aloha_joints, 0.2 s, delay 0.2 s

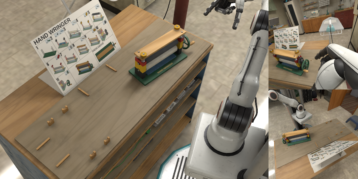R joints 94 43 59 3 129 -101, 206 -545 206, 26 67 -69, 92 -38 -3, 99, tips 22 -15 175, 21 148 176, 9 62 105, -14 57 94, -30 55 84. Torso joints 410. Camera 212 754 1172, 20 -59 -78, -94 -33 1
[1.642, 0.757, 1.037, 0.046, 2.256, -1.770, 0.73, 0.022, -0.015, 0.175, 0.021, 0.148, 0.176, 0.009, 0.062, 0.105, -0.014, 0.057, 0.094, -0.030, 0.055, 0.084, 0.410]

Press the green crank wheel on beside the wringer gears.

done
